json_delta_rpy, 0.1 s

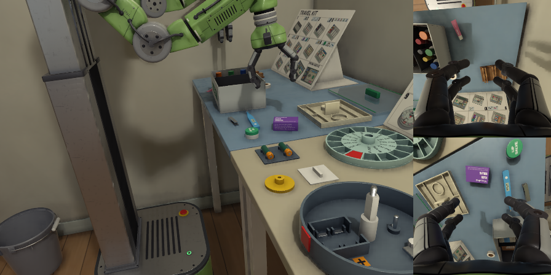R 466 -229 928, 13 -4 -99, -94 31 -13, 80, tips 18 -48 146, 18 48 146, -18 47 146, -18 -48 147. L 440 291 995, 0 -1 -100, 8 100 -1, 45, tips 19 30 147, 18 -30 146, -18 -31 146, -18 31 147. Base. Camera 167 -1030 1147, 10 91 -41, 98 -16 -11

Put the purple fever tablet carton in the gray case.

{"right": {"position": {"x": 1.3, "y": -15.5, "z": -9.7}, "rotation": {"roll": 0.6, "pitch": 1.6, "yaw": -1.5}}, "left": {"position": {"x": -0.1, "y": -0.3, "z": 0.2}}}
